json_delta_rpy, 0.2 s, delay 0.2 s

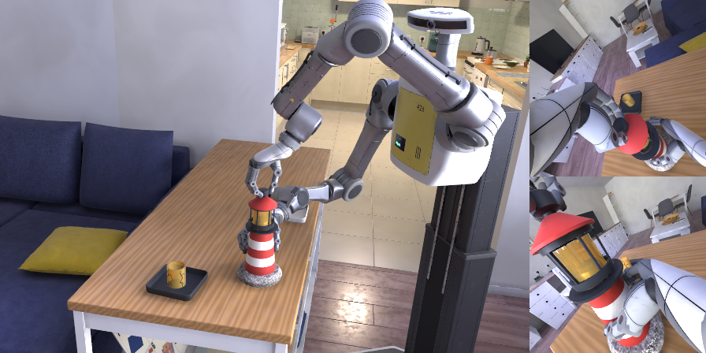R 575 -4 99, 23 85 -47, 97 -26 0, 73, tips 11 4 134, 25 92 136, 7 95 136, -11 95 131. L 575 -1 282, 0 1 -100, -100 -1 0, 23, tips 15 -29 134, 25 -69 135, 7 -68 135, -11 -65 131. Base. Camera 935 1277 829, -26 -90 -36, -97 26 4

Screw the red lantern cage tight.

{"right": {"position": {"x": 0.2, "y": 0.5, "z": -0.1}, "grip": 0.56}, "left": {"position": {"x": 0.0, "y": 0.6, "z": -0.4}, "rotation": {"roll": 0.0, "pitch": 0.2, "yaw": -18.3}, "grip": 0.08}, "base": {"forward": 0.1, "left": -0.2, "turn_left": -0.1}}
